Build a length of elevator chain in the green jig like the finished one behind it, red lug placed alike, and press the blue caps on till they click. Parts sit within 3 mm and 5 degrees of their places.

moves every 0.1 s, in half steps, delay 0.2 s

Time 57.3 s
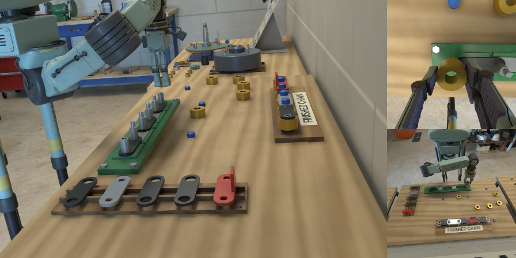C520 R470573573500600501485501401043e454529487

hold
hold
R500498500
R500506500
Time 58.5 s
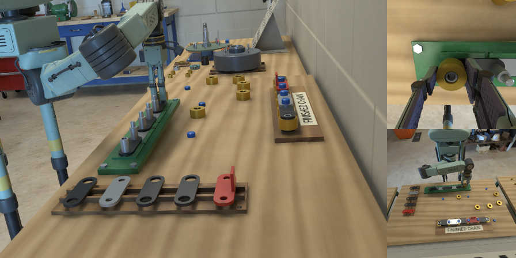C520 R468584569500600500485500401043e451536481

hold
R500500500500500500513
hold
hold
hold
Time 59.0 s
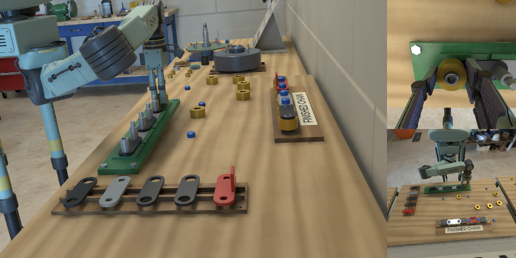C520 R468585569500600500485500401046e451536481

hold
hold
R500486500
R500462500
R510448516
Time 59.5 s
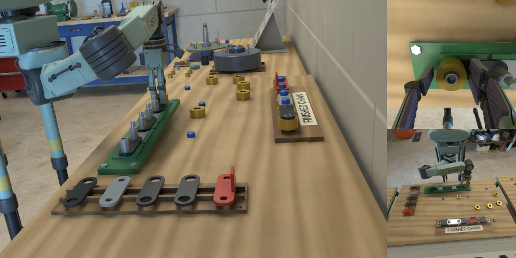C520 R468585569500600500485500401056e451536481

R529454547
R545474574500500500500e556474572
R554492591
R555504592
